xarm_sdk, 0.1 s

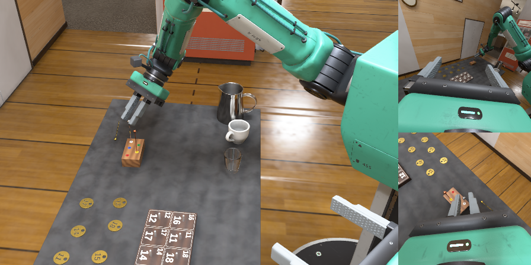R 380 -651 112, 70 -5 -71, 6 -99 13, 20. L 611 24 406, -7 -100 -7, -100 7 -3, 110. Camera 966 166 830, -57 -54 -61, -69 72 1
right.set_servo_cartesian([379.8, -651.2, 111.7, 169.7, -43.9, 10.6])
right.set_gripper_position(152)
left.set_servo_cartesian([610.8, 24.4, 405.7, -155.0, -85.5, -119.0])
left.set_gripper_position(850)

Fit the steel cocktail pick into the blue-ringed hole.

right.set_servo_cartesian([380.3, -651.2, 111.3, 169.7, -43.9, 10.6])
right.set_gripper_position(51)
left.set_servo_cartesian([611.0, 24.2, 405.6, -154.1, -85.5, -120.0])
